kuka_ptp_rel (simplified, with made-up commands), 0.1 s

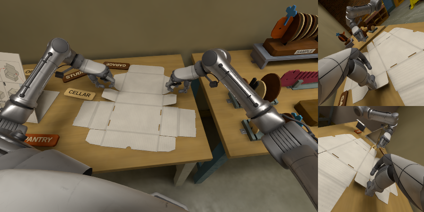R joints 54 11 -44 80 80 -73 -49, 604 141 74, -1 18 -98, -27 95 17, 10, tips 17 32 122, 18 70 124, 7 47 80, -11 43 72. L joints 5 51 11 104 94 -87 -58, 506 451 77, 9 -14 -99, -33 93 -16, 10, tips 17 -32 122, 18 -69 124, 7 -47 80, -11 -43 71. Torso joints 777. Base. Head 22 54. Camera 123 31 626, 55 22 -81, 38 -93 0

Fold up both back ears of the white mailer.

R: PTP_REL {A1 -1.84, A2 -0.35, A3 0.94, A4 -1.56, A5 1.48, A6 1.16, A7 -3.10}
R: GRIP(10.4)
L: PTP_REL {A1 -0.24, A2 -1.22, A3 0.66, A4 -3.86, A5 1.88, A6 -0.45, A7 -4.16}
L: GRIP(9.5)
